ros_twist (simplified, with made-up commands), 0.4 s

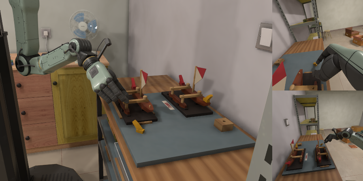R 443 -318 963, 70 -8 -71, -14 -99 -2, 14, tips 20 33 148, 20 79 150, 8 52 89, -14 48 80. Camera 337 -1093 1293, 17 92 -36, 98 -17 3

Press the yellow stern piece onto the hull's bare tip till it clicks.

twist: {linear: {x: 0.010, y: -0.056, z: -0.032}, angular: {x: 0.00, y: 0.02, z: -0.69}}
gripper: {position: 0.014}
thumb: {thumb_x: 0.000, thumb_y: 0.000, thumb_z: 0.000}
index: {index_x: 0.000, index_y: 0.000, index_z: 0.000}
middle: {middle_x: 0.000, middle_y: 0.000, middle_z: 0.000}
ring: {ring_x: 0.000, ring_y: 0.000, ring_z: 0.000}
